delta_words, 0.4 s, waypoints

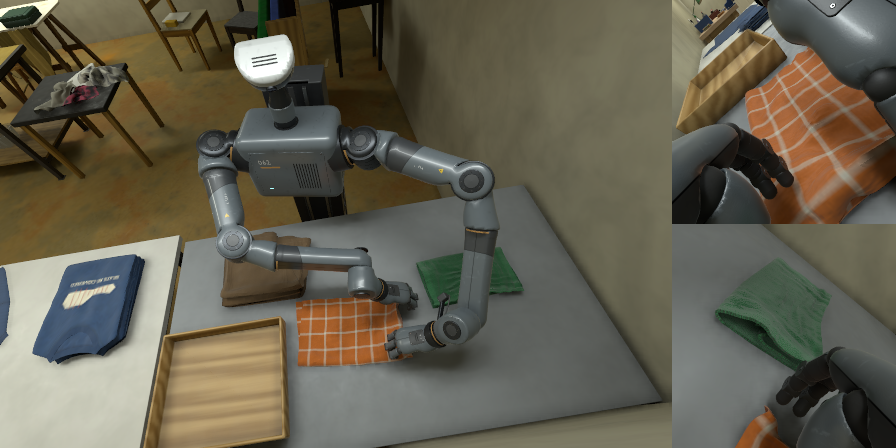R 90 963 349, -1 100 0, 100 1 6, 65, tips 17 7 123, 27 88 125, 6 89 125, -16 87 121. L 105 956 211, -3 100 -2, 100 3 7, 51, tips 17 -14 123, 27 -81 124, 6 -82 124, -15 -79 121. Base. Camera 999, -9 82 56, 99 10 0

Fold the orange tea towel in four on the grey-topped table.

R right 4 down 7 tipaway 0 close 3t500500500i500497500m500497500r500499500 L left 1 down 11 near 1 cw 1 close 12t500496500i500502500m500502500r500501500
